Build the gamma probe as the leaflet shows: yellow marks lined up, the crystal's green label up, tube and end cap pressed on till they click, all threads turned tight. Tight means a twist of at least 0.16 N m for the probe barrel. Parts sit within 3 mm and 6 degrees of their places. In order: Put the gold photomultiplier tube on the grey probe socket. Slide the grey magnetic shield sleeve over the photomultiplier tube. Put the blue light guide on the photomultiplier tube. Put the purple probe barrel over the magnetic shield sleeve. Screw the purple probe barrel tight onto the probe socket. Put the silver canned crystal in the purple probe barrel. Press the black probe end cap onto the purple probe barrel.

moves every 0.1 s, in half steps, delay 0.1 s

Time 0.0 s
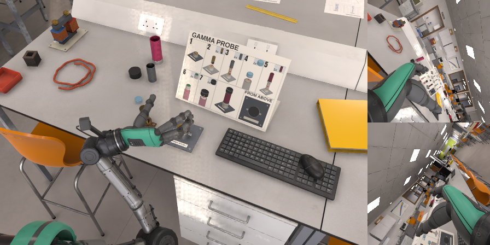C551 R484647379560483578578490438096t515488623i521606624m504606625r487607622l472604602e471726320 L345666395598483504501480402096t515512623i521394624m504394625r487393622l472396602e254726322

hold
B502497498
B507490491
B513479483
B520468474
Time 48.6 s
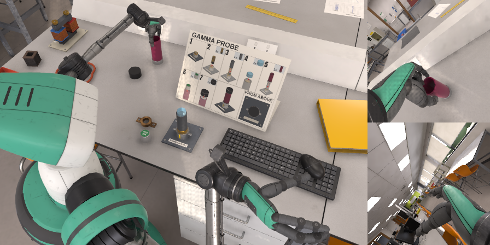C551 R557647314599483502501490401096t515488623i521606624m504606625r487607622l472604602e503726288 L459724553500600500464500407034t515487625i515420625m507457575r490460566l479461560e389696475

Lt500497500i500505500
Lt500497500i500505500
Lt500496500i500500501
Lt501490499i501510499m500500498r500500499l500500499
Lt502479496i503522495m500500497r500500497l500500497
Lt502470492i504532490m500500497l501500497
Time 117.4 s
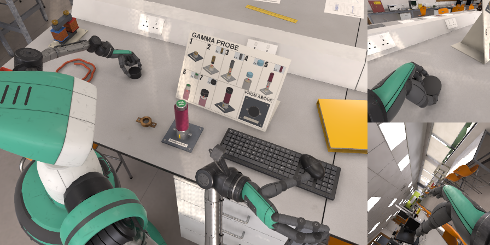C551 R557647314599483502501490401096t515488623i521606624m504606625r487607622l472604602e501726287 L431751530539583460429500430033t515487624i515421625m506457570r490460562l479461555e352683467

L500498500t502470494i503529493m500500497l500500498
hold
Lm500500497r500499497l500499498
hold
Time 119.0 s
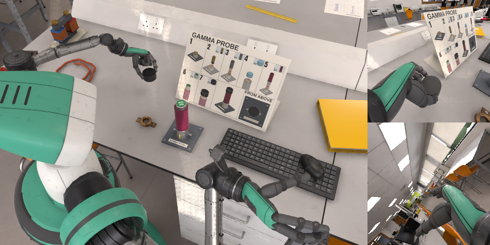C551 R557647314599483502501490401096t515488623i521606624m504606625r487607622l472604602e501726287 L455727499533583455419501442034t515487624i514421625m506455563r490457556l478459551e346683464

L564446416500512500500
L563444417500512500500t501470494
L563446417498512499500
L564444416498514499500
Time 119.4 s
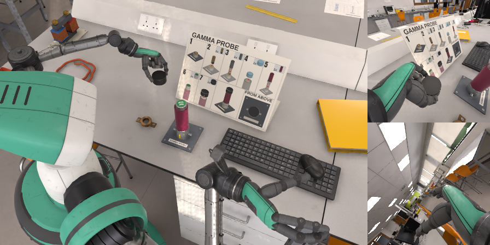C551 R557647314599483502501490401096t515488623i521606624m504606625r487607622l472604602e501726287 L469715480528583452414500449034t515487624i514421625m506455563r490457556l478459551e352680467

L564446416500514500500
L564444416500512500500
Re500502500 L563446417500510500500e557466520
L554452426500510500500
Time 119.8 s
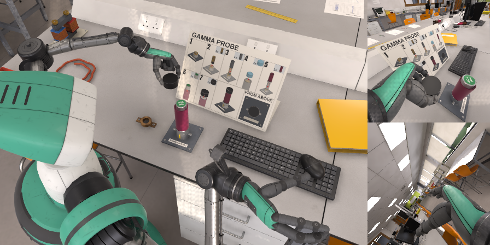C551 R557647314599483502501490401096t515488623i521606624m504606625r487607622l472604602e501726287 L481704463524583450410500457034t515487624i514421625m506455563r490457556l478459551e363675472

L545458439500508500500
L533470455498506499500
L525478469498504499500
L513488482
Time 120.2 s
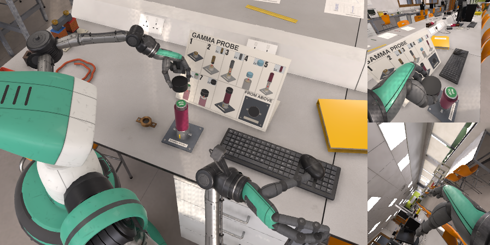C551 R557647314599483502501490401096t515488623i521606624m504606625r487607622l472604602e501726287 L489698453522583449408500461034t515487624i514421625m506455563r490457556l478459551e371670474

L505494494500502500500
hold
hold
hold
L497502483
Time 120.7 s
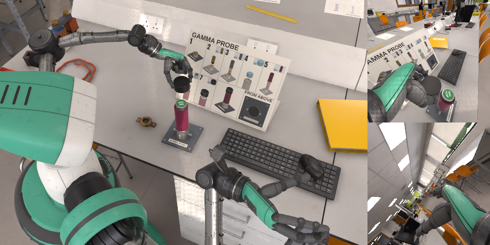C551 R557647314599483502501490401096t515488623i521606624m504606625r487607622l472604602e501726287 L489697452521583449408500462034t515487624i514421625m506455563r490457556l478459551e372669474

L498504466t500469493
L497506453
L497506453
L496508455
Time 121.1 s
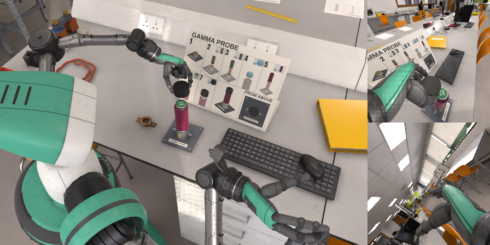C551 R557647314599483502501490401096t515488623i521606624m504606625r487607622l472604602e501726287 L489698446521583449408500462034t513487624i514421625m506455563r490457556l478459551e372669474

L497510460
L497512470
L497514480
L498518489
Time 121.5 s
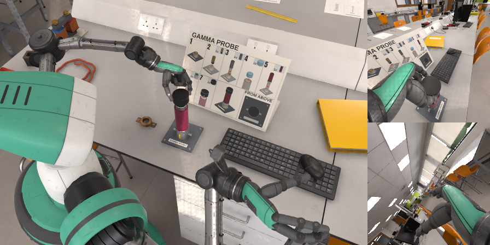C551 R557647314599483502501490401096t515488623i521606624m504606625r487607622l472604602e501726287 L488701438521583449408500462034t513487624i514421625m506455563r490457556l478459551e372669474

L500522497t503470494e501496498
L500522500e498496499
L500520500500502500500e500500500
L502518501500514500500
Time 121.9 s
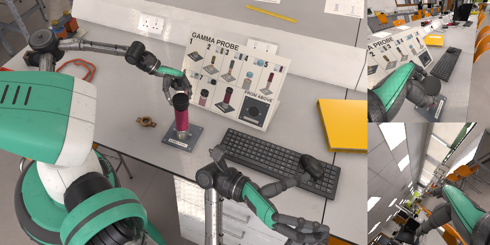C551 R557647314599483502501490401096t515488623i521606624m504606625r487607622l472604602e501726287 L488705438521583449407500462034t514487624i514421625m506455563r490457556l478459551e372669474

L503514502500528500500
L503512502500536500500
L504510501500538500500
L504508501500538500500
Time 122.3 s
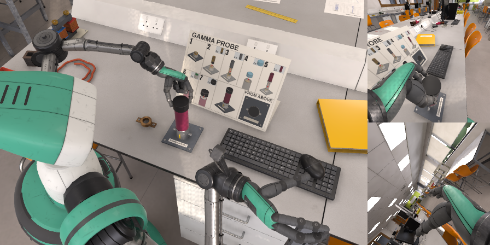C551 R556647314599483502501490401096t515488623i521606624m504606625r487607622l472604602e501726287 L488708438511583446402500480034t514487624i514421625m506455563r490457556l478459551e375670474

L504508501500536500500
L503504500500524500500
hold
hold
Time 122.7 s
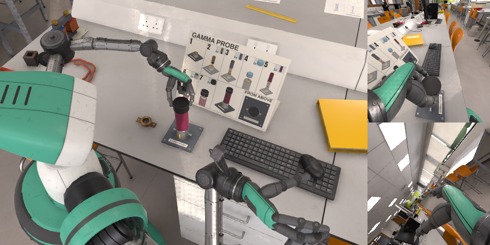C551 R557647314599483502501490401096t515488623i521606624m504606625r487607622l472604602e501726287 L489709438499583444400499500034t514487624i514422625m506455563r490457556l478459551e380672475

L499500502501500498500
hold
hold
L500500500
L500504500
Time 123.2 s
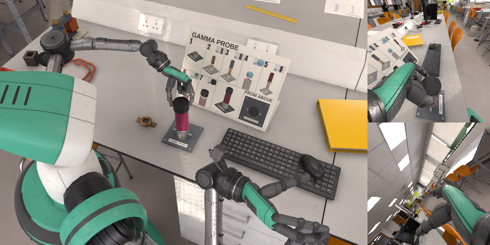C551 R557647314599483502501490401096t515488623i521606624m504606625r487607622l472604602e501726287 L489709438500583445400500500034t515487624i514422625m506455563r490457556l478459551e380672475

L500510500
L500516500
L500522500
L500524500
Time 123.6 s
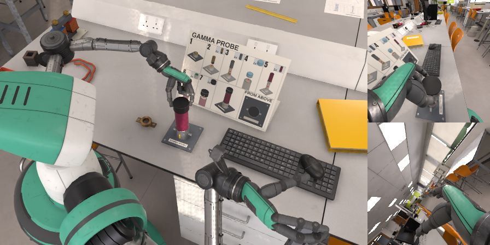C551 R556647314598483502501490401096t515488623i521606624m504606625r487607622l472604602e501726287 L489710438501583445400501500034t517488624i515422625m506455563r490457556l478459551e380672475

L500526500
L500528500
hold
L500522497
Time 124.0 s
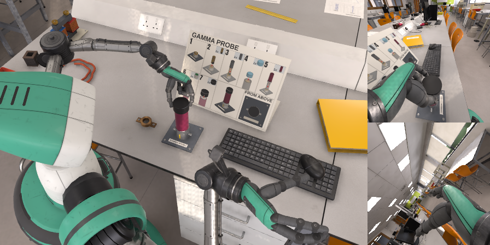C551 R556647314598483502501490401096t515488623i521606624m504606625r487607622l472604602e501726287 L489710438501583445400502500034t519488624i515422625m506455563r490457556l478459551e380673475

L500514497t499469494i503529493
L500506497
L500502497
L500500497
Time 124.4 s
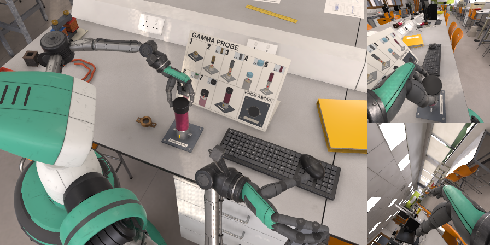C551 R556647314599483502501490401096t515488623i521606624m504606625r487607622l472604602e501726287 L489710438500583445400501500034t518488625i516422625m506455563r490457556l478459551e380673475

L500500497
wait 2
L498502499499500502500t500484498i501515498
L498502499497500500500t501500500i501500500
L500502500496500502500t500501500i500499500
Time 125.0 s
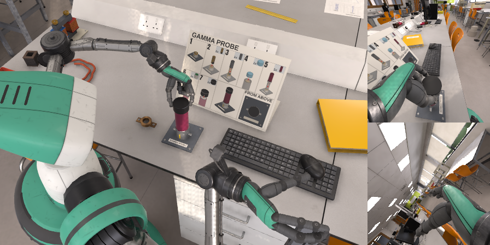C551 R557647314599483502501490401096t515488623i521606624m504606625r487607622l472604602e501726287 L489710438500583444400500500035t517488625i515421625m506455563r490457556l478459551e380672475

Lt500502500i500499500
L501500498497502500500t500502500i500499500
Lt500502500i500498500
Lt499506500i500492500m500501504r500500503l500501501
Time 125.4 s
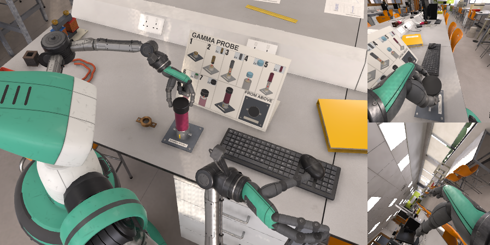C551 R557647314599483502501490401096t515488623i521606624m504606625r487607622l472604602e501726287 L489710438499582443400500501039t517491625i515419625m506455563r490457556l478459551e381673475

Lt499508500i500490500m500500506r500501504l501502505
Lt499506500m500500506r500503504l500501504
Lt499500500i500499500m500500506r500502505
L497488500t499503500i500496500m500501505r500501505l500500502
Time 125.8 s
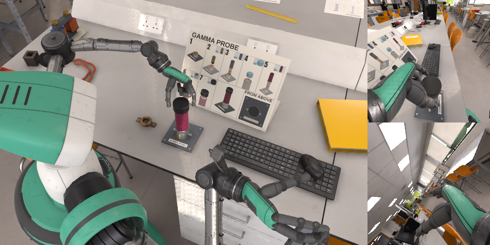C551 R557647314599483502501490401096t515488623i521606624m504606625r487607622l472604602e501726287 L489710438499582443400500501051t516498625i515409625m506455570r490460561l478460555e381673475

L495468504r500499503e494486498
Re500500500 L482448511r500500502
L461438523m500500501r500500502l500500502
L441446536
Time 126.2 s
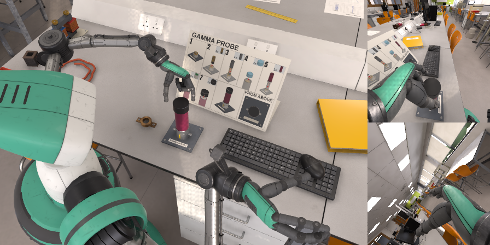C551 R557648314599483502501490401096t515488623i521606624m504606625r487607622l472604602e501726287 L485702440499582443400500501055t515501625i515406625m506456574r490460565l478460557e377672475

L429454547
L425470549500500500500l501500501
L427478546l501501501
L440482538
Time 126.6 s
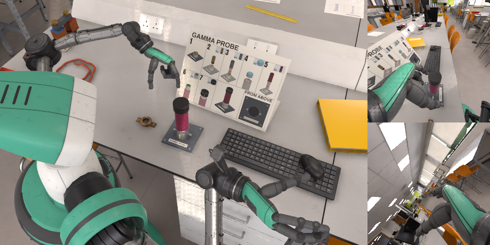C551 R556647314598483502501490401096t515488623i521606624m504606625r487607622l472604602e501726287 L471694449500582443400500500055t515501625i515406625m506456574r490460566l479461559e365674472

L454486529
L473492517
L489496509
hold
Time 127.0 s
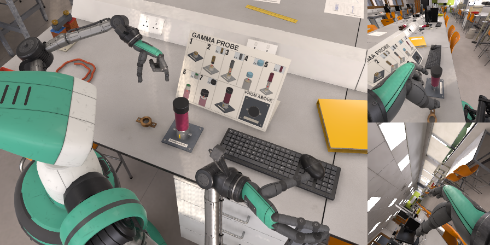C551 R556647314598483502501490401096t515488623i521606624m504606625r487607622l472604602e501726287 L465692453500582443400500500055t515501625i515406625m506456574r490460566l479461559e360675471

hold
hold
hold
hold
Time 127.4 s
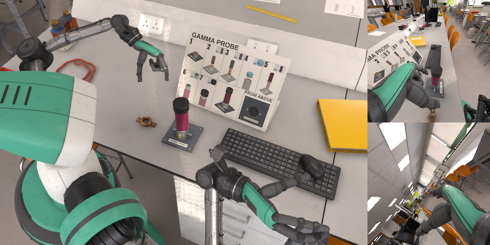C551 R557647314599483502501490401096t515488623i521606624m504606625r487607622l472604602e501726287 L465692453500582443400500500055t515501625i515406625m506456574r490460566l479461559e360675471

hold
hold
hold
hold
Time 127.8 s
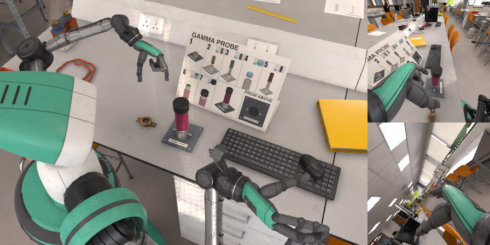C551 R557647314599483502501490401096t515488623i521606624m504606625r487607622l472604602e501726287 L465692453500582443400500500055t515501625i515406625m506456574r490460566l479461559e360675471

done
